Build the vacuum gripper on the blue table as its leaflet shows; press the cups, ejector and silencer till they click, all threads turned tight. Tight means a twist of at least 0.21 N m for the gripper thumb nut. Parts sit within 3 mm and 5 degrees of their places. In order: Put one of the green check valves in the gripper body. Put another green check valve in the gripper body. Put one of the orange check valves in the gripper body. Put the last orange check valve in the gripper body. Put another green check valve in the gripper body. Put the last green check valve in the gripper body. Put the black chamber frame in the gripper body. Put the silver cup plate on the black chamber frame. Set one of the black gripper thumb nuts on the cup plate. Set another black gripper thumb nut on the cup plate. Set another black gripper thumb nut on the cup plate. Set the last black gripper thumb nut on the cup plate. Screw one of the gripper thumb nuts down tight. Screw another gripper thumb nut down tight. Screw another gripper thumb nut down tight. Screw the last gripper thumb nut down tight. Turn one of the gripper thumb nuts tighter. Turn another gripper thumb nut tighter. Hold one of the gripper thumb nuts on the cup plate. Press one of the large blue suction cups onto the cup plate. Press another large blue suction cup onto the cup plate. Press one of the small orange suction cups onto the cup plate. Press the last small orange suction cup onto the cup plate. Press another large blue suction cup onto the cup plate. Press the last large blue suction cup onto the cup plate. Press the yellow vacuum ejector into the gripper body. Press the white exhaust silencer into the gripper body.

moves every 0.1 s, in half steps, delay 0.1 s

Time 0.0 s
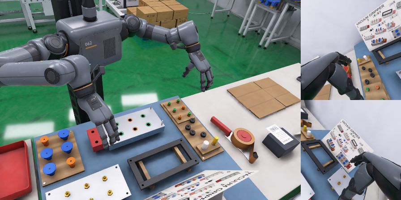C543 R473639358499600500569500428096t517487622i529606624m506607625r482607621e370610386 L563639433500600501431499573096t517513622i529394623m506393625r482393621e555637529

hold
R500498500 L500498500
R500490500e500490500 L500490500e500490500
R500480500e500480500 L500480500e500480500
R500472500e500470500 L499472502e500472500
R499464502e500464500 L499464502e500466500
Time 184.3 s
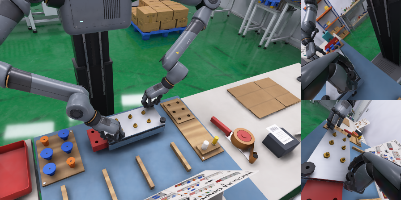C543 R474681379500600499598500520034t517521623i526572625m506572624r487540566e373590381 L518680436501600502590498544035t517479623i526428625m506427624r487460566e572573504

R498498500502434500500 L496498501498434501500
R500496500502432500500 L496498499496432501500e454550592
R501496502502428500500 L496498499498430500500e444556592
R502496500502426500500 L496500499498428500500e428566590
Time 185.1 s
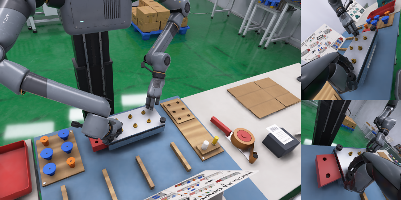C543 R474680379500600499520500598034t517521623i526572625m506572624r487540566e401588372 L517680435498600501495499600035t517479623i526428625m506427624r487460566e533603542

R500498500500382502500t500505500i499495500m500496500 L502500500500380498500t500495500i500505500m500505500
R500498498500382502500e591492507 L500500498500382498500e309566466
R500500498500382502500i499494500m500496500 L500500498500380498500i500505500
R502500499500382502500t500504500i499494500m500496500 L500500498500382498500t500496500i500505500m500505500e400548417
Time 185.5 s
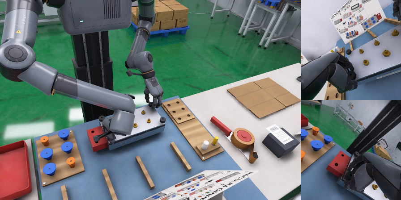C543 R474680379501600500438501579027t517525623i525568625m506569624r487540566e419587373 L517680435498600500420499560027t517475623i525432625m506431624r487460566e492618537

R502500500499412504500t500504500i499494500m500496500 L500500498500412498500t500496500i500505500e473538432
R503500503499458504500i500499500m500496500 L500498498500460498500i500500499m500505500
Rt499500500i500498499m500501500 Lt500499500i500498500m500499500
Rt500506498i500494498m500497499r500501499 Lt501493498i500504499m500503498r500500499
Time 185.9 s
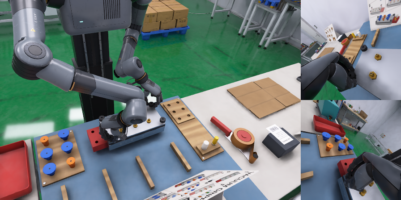C543 R474680379499600500408499539022t517527624i525565625m506566625r487540566e425586374 L517680435499600499401499514022t517473624i525434624m506434625r487460566e488622528

R500500502t501514496i499489497m500493497r500500497 Lt501489497i499507499m500505498r500500497
R500500502500530498500t502519494i499488497m500491497 L500500500500530498500t501492498i499506499m500505498
R501498502500576498500r500500497e470506495 L501500502500576500500t501492498i499506499m500506499r500500497e591472560
R500498502500608500500t502519494m500492497r500500497 L500498502500608500500t501489497i500506498m500506498r500500497
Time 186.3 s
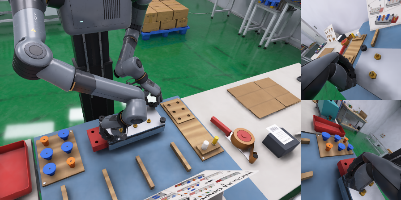C543 R474680379500600500415500553019t517528623i525564625m506565624r487540564e422586374 L517680435500600500405500530020t517471623i525435625m506434624r487460564e497620534

R501498502500618500500i499489496r500500497 L500498502500616500500t501487497i499507498m500507498r500500497e655438558
R501498502500616500500r500500497 L500498502500618500500t501485496i499508498m500507497r500500497
R502498500500616498500e411500494 L498498500500618500500t501483495i499509498m500508497r500500497
R502500500500616498500i499489497r500501497 L498498500500618502500t502482494i499509497
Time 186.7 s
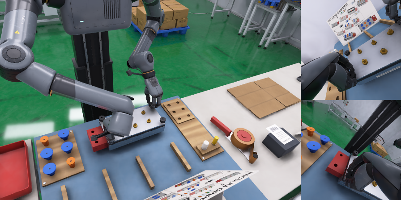C543 R474680379499600499485500599019t518528623i525564625m506564624r487540560e405588372 L517680435501600501461500592019t517471623i525436625m506435624r487460560e532605541

R502500500500616498500 L498498501500618502500r500499498
R502500500500606498500e409488510 L500498502501606502500r500499498e642400410
R502500500500586498500r500501499 L502498500501584502500e596422415
R500500500500574498500 L500498500500574502500e568438419
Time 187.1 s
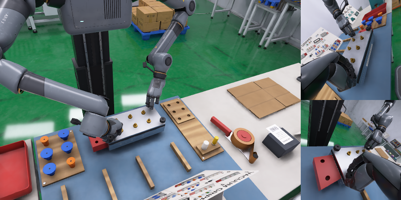C543 R474680379499600500561501579019t518528623i525564625m506564624r487541558e386586374 L518680436501600501540499592019t516471623i525436624m506435624r487459558e561585525

R502502500500570498500 L502498500500570500500r500499499e554446416
R502502500500568498500t500518495r500501499e447516527 L502498500502566500500e545450414
R502500500500566498500e443540544 L502498500502564500500
R502502500500566498500 L502498500502566500500e526468422
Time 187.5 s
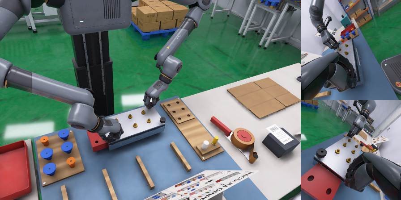C543 R474680379499600501592500538019t517528623i525563625m506564624r486542557e375589379 L518680436501600500579500561019t517471623i525436624m506435624r487458556e571574507

R504502501500570498500 L502500500502572499500
R504502501498578500500 L500498500502582500500
R504502499498588500500t502520494m500494498 L502498500502590500500
R502502499498602500500 L500500500502600500500
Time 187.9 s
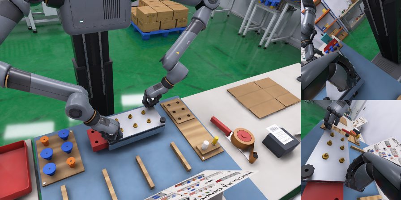C543 R474680380500600501599500485019t516527623i525562625m506564624r486543556e366606398 L518680436501600499599500510019t517470623i525435624m506435625r487458556e573575493

R503502497498614500500 L500500500502612499500
R501502496500618500500 L500500500502618499500
R501502496500620502500t503516496i499493498m500495498e584576624 L500500500503618497500t501487496i499507498m500507497r500499500e479524407
R501502496500618502500t501505499i500498499m500498499 L498500500503618497500t500496499i500502499m500502499r500499500
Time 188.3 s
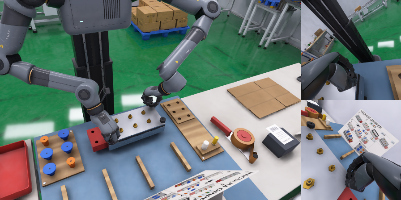C543 R474681380501600501556501417019t516527623i525562625m506564624r486543556e377626428 L518680435500600499575499434019t517471623i525436624m506435624r487458556e570581476

R500502498498610501500t500499500i500501500m500501500 L498500500503610497500t501500500i500499500m500499500r500501500
R500500500500570502500i500502500m500502500 L500500500502570499500t500501500i500498500m500498500r500501500
R500500502500526502500t500499500i500502500m500503500 Li500497500m500497500
R500502502t500499500i500502500m500503500 L498500500500504498500t500501500i500497500m500497500
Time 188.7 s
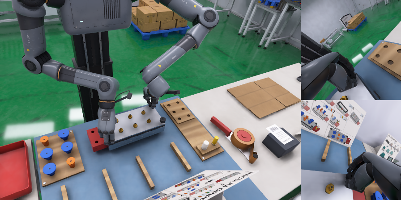C543 R474680379501600500496500400023t516524624i525564625m506565624r486543556e391631439 L519680435500600500521500402023t517473623i525435624m506433624r487458556e567583466

Rt500495500i501507500m500506500r500499502 Lt500505500i501494500m500494500r500500502
Rt501494500i501508500r500499505 Lt500506500r500501505
Rt501496500m500504501r500497506 Lr500501507
Rt501500500r500498506 Lr500502506
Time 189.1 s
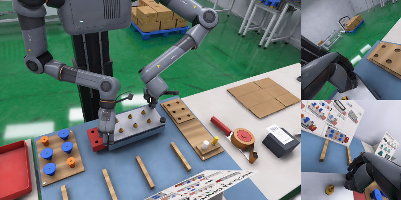C543 R474681379501600500495500400034t516520624i526571625m506571624r487542560e392631439 L518680435500600500521500402033t517478623i526429624m506428624r487459560e566583465

R500500500500474502500r500499505e472494479 L500500500500474500500r500501505
R500500500500428502500r500500504 L500500502498428500500e519488543
R498500500500394500500 L501500502500394500500r500500502
R497500503500382500500e397444402 L500498502500384502500
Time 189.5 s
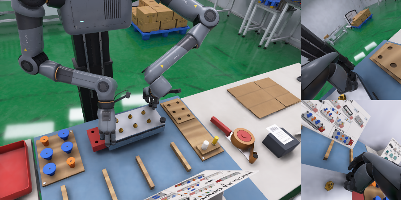C543 R474681379500600500529500404035t517521624i526572625m506572625r487540566e379628430 L518680435501600500553499415035t517480623i526428624m506427624r487460565e569581473

R497498503500382500500 L500498502500382502500i500499500
R500498502502382500500 L500498502500382502500
R500498502502388499500 L501500502500388502500e511466585
R498498500502400499500 L500500500498400501500
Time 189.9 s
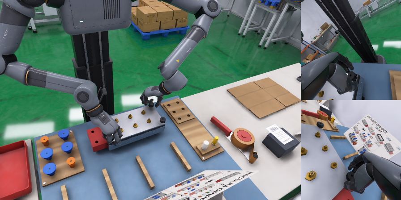C543 R474681380499600499592501461035t517521624i526572625m506572625r487540566e367610403 L518680436501600501599499485036t517480623i526427624m506427624r487460566e573576492

R495500497502410499500 L498500500498410500500
R495498495502420500500 L498500501498418501500e490498570
R495496495502428500500 L498498501498426501500
R497498497502430500500 L497498503498430501500
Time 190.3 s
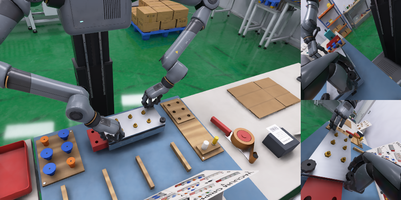C543 R474681379500600499597500523035t517521624i526572625m506572625r487540566e375589380 L518680435501600502588499548036t517480623i526427624m506427624r487460566e571574506

R499498498502430500500 L494498501498432501500
R500496502502430500500 L494500501498432501500
R501494502502430500500 L498500500498430500500e436560592
R500496500502428500500 L498500500499428498500e422564587
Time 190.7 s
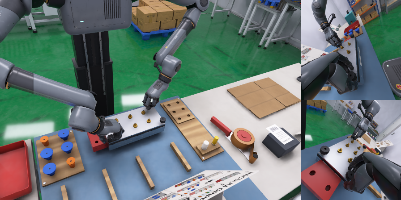C543 R474680379500600500573500568035t517521624i526572625m506572625r487540566e386585373 L517680436499600502553499585036t517480623i526427624m506427624r487460566e561585525

R500498498500412502500 L497500497496414499500
R500500500500396502500 L499500498498396500500e327608600
R504498501500386502500 L505500503500384498500
R502498500500382502500t500503500i500498500m500497500 L505500503501380496500t500498500m500502500e281592533
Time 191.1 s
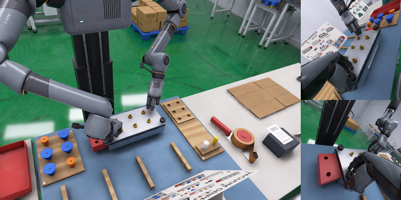C543 R474680379500600499514500599035t517521624i526572625m506572625r487540566e403588372 L517680435498600501489499599036t517480623i526427624m506427624r487460566e529605543

R498498500500382502500t500506500i500495500m500494500 L502500500501380496500t500496500i500503500m500505500
R499498498500382502500e585492507 L499500498500382498500e310558454
R500500498500382502500t500505500i500495500m500494500 L500500498500382498500t500496500m500505500e364548429
R502500499500386502500t500501500i500495500m500494500 L500500498500386498500t500497500i500503500m500505500e443546419
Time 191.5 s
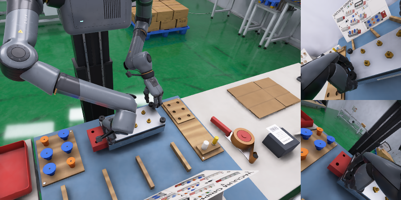C543 R474680379501600500433501575025t517526624i525568625m506567625r487540566e421586373 L517680435498600500417498555029t517476623i526430624m506432624r487460566e491618536

R504500501499426504500t500499500i500495500m500494500 L500498498500426498500t500497500m500505500e491534442
R504500501497470503500i499495500m500500499 L500498498500470498500t500497500i500503500m500500501
Rt500504499i500498499m500496498 Lt500497501i500503501m500499500
Rt501512497i500495498m500493497r500500498 Lt500502500
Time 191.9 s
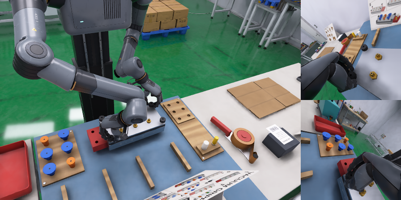C543 R474680379500600500408500538023t517525624i525565625m506565625r487540566e425585374 L517680435499600499401499514024t517474623i525433624m506434625r487460566e489623528

R500500498t501519495i499491497m500489496r500500497 Li500504500
Rt501515496i499493498m500492497 Lt500496499i500502499m500504499e512500501
Rt501515496m500491497r500500497 Lt501487497i500505498m500507497r500499498e520502501
Rt502516496i499492498r500500497 Lt501480495i499508497m500510496r500500497
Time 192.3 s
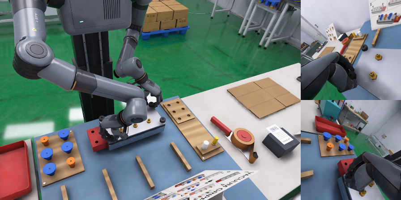C543 R474680379500600499408500538019t517528623i525564624m506564625r487540564e425585374 L517680435499600500401499514022t517473623i525434625m506434625r487460566e491623528

Rt502518495i499491497m500489496 Lt501483496
Rt502519494i499490497r500500497 Lm500508497r500500497
Rt501513497i499493498m500491497 Lm500509497r500500497
Rt501515496i499492498m500491496r500501497 Lt501484495
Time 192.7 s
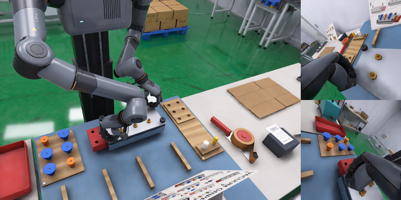C543 R474680379500600499408500539019t517528623i525564624m506564625r487540560e425585374 L517680435499600500401499514019t517471623i525435624m506435624r487460562e492623528

Rt501517495m500489495 Lr500500497
R500500500500522498500t502519494i499490497r500501498 L500500500500522498500t501483495i499508498
R500498500500568498500r500501499 L500500500500568498500r500499497
R500498500500604500500r500501499e454510493 L500498500500604500500t502482494m500510496e625452570
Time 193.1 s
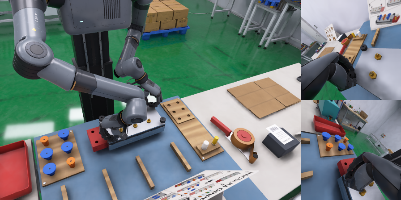C543 R474680379500600499413501550019t517528623i525564625m506564625r487541558e422586374 L517680435500600500403500526019t517471623i525435624m506435624r487460559e498621533

R500498500502616500500i499491497r500501499 L500498500500616500500
R502498500502618499500 L500498500500618500500r500499499e666422535
R500498500500618498500e407502493 L500498500500618502500
R500498500500618498500 L498498500500620502500
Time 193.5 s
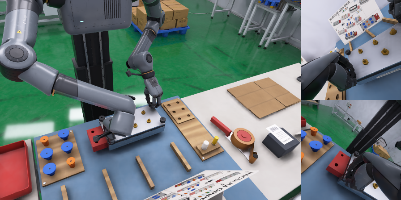C543 R474680379499600499481500598019t517528623i525564624m506564625r486542556e406588372 L517680435500600501456499590019t517470623i525435624m506435624r487459557e533605540

R500500500500616498500e399492503 L496498499500618502500
R500500500500608498500 L500498502500608502500e637398413
R500500500502590499500 L502498500500588502500e595420417
R500500500500578498500 L500498500500576502500e568436419
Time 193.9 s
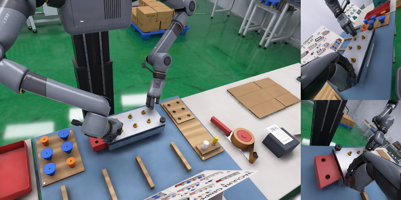C543 R474680379499600500559501581019t517528623i525564624m506564625r486542556e387586373 L518680436500600500537500593019t517471623i525436624m506435624r487458557e561585525

R500500500500572498500 L500498500502570500500e556442417
R502500500500566498500e448510523 L502498500502566500500e547448414
R500500500500564498500e444534538 L500498500502564500500
R500500500500564498500 L500498500502564500500
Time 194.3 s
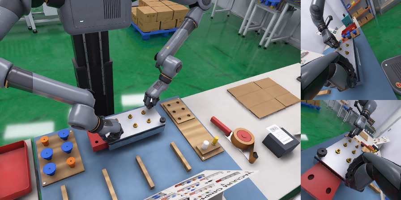C543 R474680379499600500591501541019t517528623i525563624m506563624r486542556e376588378 L518680436500600500577500563019t517471623i525435624m506435624r487458557e571574507

R501500502500566498500 L502498500502568499500e517480428
R503500503500576500500 L502498500502578499500
R503500503498584500500 L500498500502586500500
R504500501498596500500 L502498500502598500500
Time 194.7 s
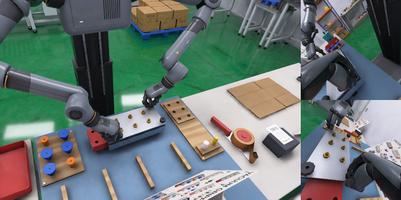C543 R474681380499600501599501489019t516527623i525563624m506563624r486542556e367604395 L518680436501600500599499515019t518471623i525435624m506435624r487458557e573573492

R502500500498610500500 L500498500502610500500
R502500499498618500500t503520494i499493498r500501500 L500500500502616499500e486524409
R502500499498618500500t503518495i500494498m500490496 L500500500502618499500t501484495m500509497r500499499
R500500498500620500500t501508498i500497499m500496498 L500498500502620499500t500493498i500503499m500504499
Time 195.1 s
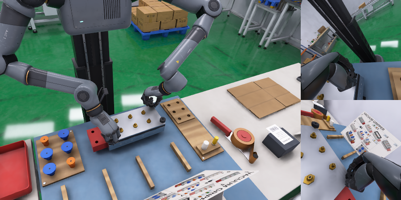C543 R474681380500600501561501421019t516527623i525563624m506563624r486543556e375625426 L518680435500600499579499439019t517471623i525435624m506435624r487458557e571578475

R502500499500618500500t500499500i500501500m500501500r500499500e613546588 L498500500501616496500t500501500i500499500m500499500r500501500
R502498500500584502500 L498500500501584496500i500498500r500501501
R501498502499536504500t500499500i500502500m500502500 L500498500500538498500t500501500i500498500m500498500
R500500502500508502500t500499500i500503500m500502500 Lt500501500i500497500m500497500
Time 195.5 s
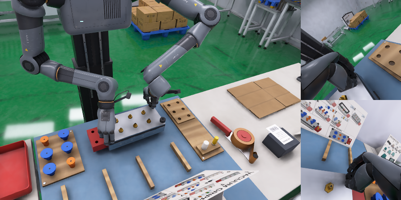C543 R474681379501600500496500400022t515525624i525564624m506565625r487542556e391631438 L519680435500600499522499402023t518473623i525434624m506434625r487458557e567580464

R500502502t500497500i500504500m500504500 Lt500503500i500496500m500496500
Rt501494500i501507501m500507500r500499504 Lt499506500i500495500m500495500r500501504
Rt501496500r500498506 Lt499506500m500496500r500501505
Rt501498500i500505500r500498507 Lt499504500i500497500r500502506
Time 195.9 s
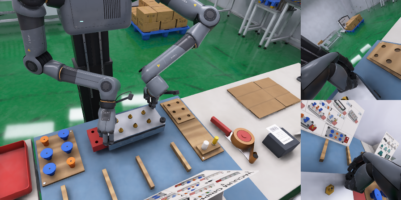C543 R474681379501600500495500400032t516521624i526569625m506570625r487541558e391631438 L518680435500600499521499402031t518477623i526429624m506429625r487459559e567580464

R500496500t501499500i500503500m500502500r500499506 L500496500t500503500i500497500m500497500r500500506
R500480500i500503500m500502500r500500504 L500484500
R500468502500496500500r500500503 L500472498500496498500t500501500
R497468505500482500500 L501472496500486500500r500500501
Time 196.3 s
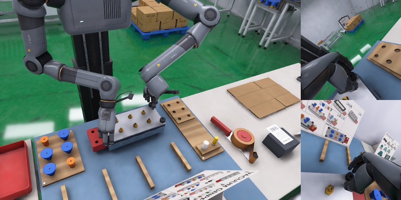C543 R474678379501600500496500400037t517520623i526573625m506574625r487540565e391631438 L519678435500600499521499402038t517481623i526426624m506426625r487459566e567579464

R496474509500462502500i500501500r500500501 L503476495500468500500
R492480515500438502500e429482469 L507482489500446500500e515482526
R491486521500420500500e410468453 L508488483500428500500e516482537
R491492522500410500500e407456441 L508492481500418502500e516484547
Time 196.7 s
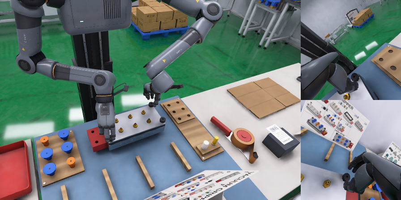C543 R473673382500600500530500405038t517519623i526575625m506574625r487540567e377627432 L520673433501600499549499413039t517481623i526426624m506426625r487460566e570575470

R491494522500408498500e414444427 L510496482500412502500e516486555
R490498524500406498500 L512498482500410502500e514484557
R490500524500406500500 L512498482500410502500
R490500524502406500500 L512500482500410502500
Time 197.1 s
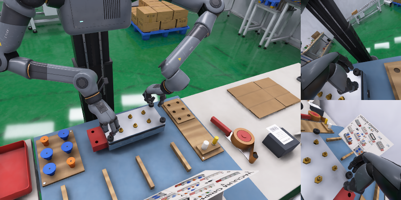C543 R471672387500600499584500446038t517519624i526575625m506574625r487540567e362614415 L522672429501600500592499461039t517481623i526426624m506426625r487460566e573572482

R491500522502406500500 L513500480500410502500
R489500522502406500500 L511500480498412500500
R487500520502410500500 L510500482498414500500e502476544
R490498516502418500500 L509500486498420501500
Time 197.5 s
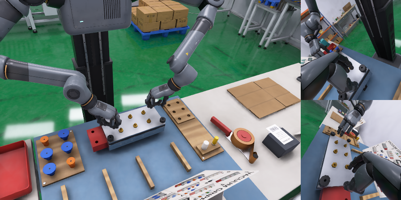C543 R469672392500600499599501512038t517519624i526575625m506574625r487540567e362594391 L524672425501600501597499526039t517481623i526426624m506426625r487460566e574568493

R492498517502424500500 L508500485498428501500e495502546
R492498517502428500500e547462449 L503500486498434501500e487532563
R492500517502432500500 L505498489498436501500e478552577
R494500519502432500500 L505500489498436500500
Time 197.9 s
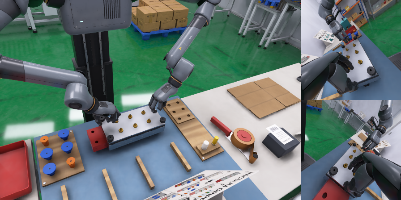C543 R467672395500600499578500563038t517519624i526575625m506574625r487540567e371585379 L526672422500600502570499571039t517481623i526426624m506426625r487460566e572572505

R492500519501424502500 L505500487498428500500
R492500519501412502500 L508500481498416500500
R491500521501406502500 L513500480499410498500
R491500522500406502500 L515500481499408498500
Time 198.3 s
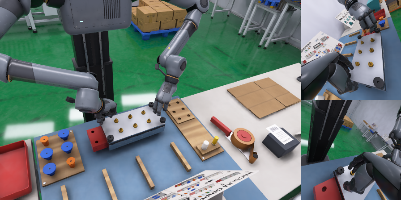C543 R465672400501600500530500596038t517519624i526575625m506574625r487540567e384586374 L527672418499600502521499598039t517481623i526426624m506426625r487460566e560592520

R491498522500406502500 L514500483497408497500
R491498521500408502500 L512500482499408498500
R492500517500420502500e570498490 L510500482500410498500
R495502513500438502500 L510500482500414498500
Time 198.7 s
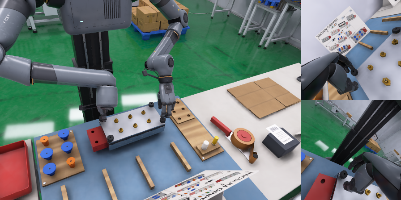C543 R463672405501600500463500593038t517519624i526575625m506574625r487540567e399587372 L530672415498600500456499590039t517481623i526426624m506426625r487460566e539614523

R496500507500460502500 L508500483500428498500e428562459
R497500505500478502500 L505500487500446498500e449540462
L502500492501466496500e468524472
R500500502498496500500 L500500498500482498500e481514483
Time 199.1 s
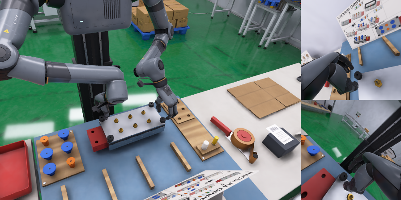C543 R463672406500600500440500580038t517519624i526575625m506574625r487540567e404586371 L532672412498600500420499559039t517481623i526426624m506426625r487460566e528623515

L500500500500492498500
L502500500500496500500
hold
L500498500500500500500
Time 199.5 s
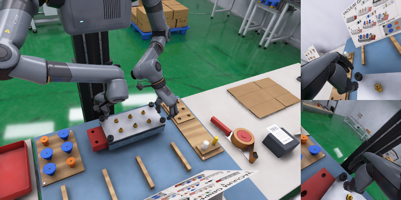C543 R463672407500600500439500579038t517519624i526575625m506574625r487540567e404586371 L532672411499600500416499554039t517481623i526426624m506426625r487460566e526624514

L498498500
hold
hold
R493512494 L496514491
